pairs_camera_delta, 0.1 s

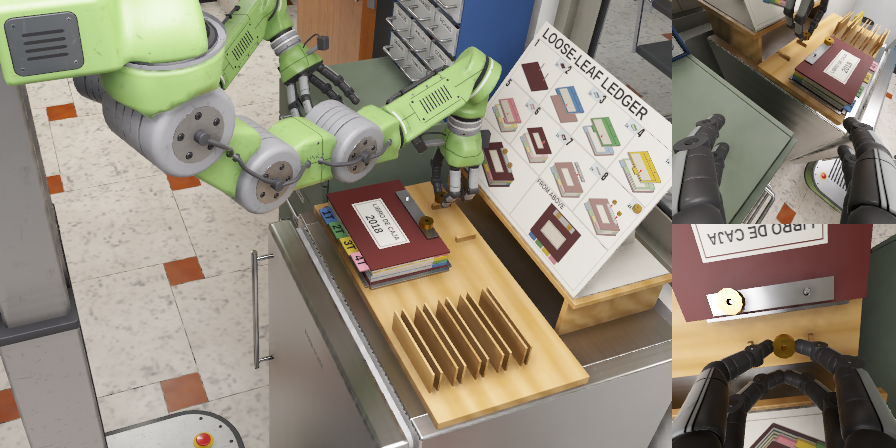R 214 -55 1510, -5 76 65, -26 -64 72, 19, tips 19 -17 146, 18 18 146, -18 5 142, -18 -6 142. L -14 -221 1636, 52 85 12, -53 43 -73, 126, tips 18 74 147, 18 -74 147, -18 -74 147, -18 74 147. Base. Camera 1015, 5 -76 -65

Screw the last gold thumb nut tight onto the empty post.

R: position x=-7 y=-14 z=-4 rotation rx=+0.8 ry=-12.9 rz=-11.0 grip=-15 thumb thumb_x=+0 thumb_y=+17 thumb_z=-7 index index_x=+0 index_y=-24 index_z=-10 middle middle_x=+0 middle_y=-9 middle_z=-5 ring ring_x=+0 ring_y=+10 ring_z=-5 | L: position x=+0 y=+0 z=+0 | base forward=+0 left=+0 turn_left=+0.0
